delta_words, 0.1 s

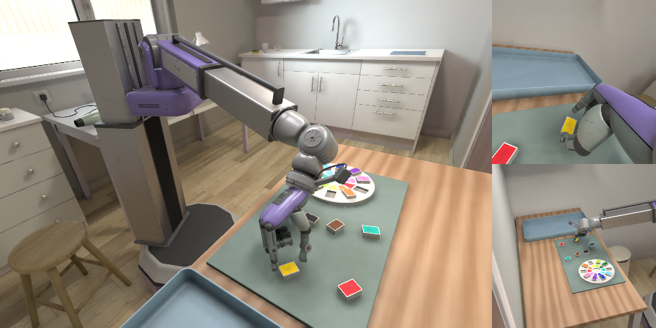R 58 396 335, 13 90 -41, -95 0 -31, 23, tips 15 18 122, 15 76 123, 7 37 87, -9 31 78, -18 32 70. Base. Camera 1245, -3 48 88, 100 6 0

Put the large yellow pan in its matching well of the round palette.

R right 0 tipaway 0 close 1t500500500i500500500m500500500r500499499l500500501 B500500500
